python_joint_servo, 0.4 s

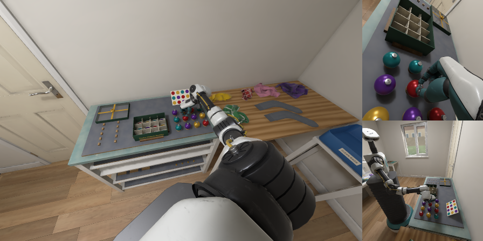R joints 26 42 63 69 -76 -61, 486 -490 74, 0 1 -100, 77 64 0, 0, tips 15 36 124, 16 58 126, 6 44 69, -10 41 61, -21 40 55. Torso joints 447. Base. Head -42 49. Camera 50 -58 717, 49 -44 -75, -67 -74 0
arm.servo_j([0.457, 0.735, 1.093, 1.204, -1.321, -1.058])
arm.gripper.move(0.000)
arm.move_thumb(0.015, 0.036, 0.124)
arm.move_index(0.016, 0.058, 0.126)
arm.move_middle(0.006, 0.044, 0.069)
arm.move_ring(-0.010, 0.041, 0.061)
arm.move_little(-0.021, 0.040, 0.055)
torso.move(0.447)
base.move(0.000, 0.000, 0.000)
head.move(-0.732, 0.851)

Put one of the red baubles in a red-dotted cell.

arm.servo_j([0.463, 0.734, 1.312, 1.143, -1.394, -0.818])
arm.move_thumb(0.016, 0.048, 0.120)
arm.move_index(0.018, 0.045, 0.121)
arm.move_middle(0.006, 0.044, 0.065)
arm.move_ring(-0.009, 0.041, 0.057)
arm.move_little(-0.021, 0.041, 0.053)
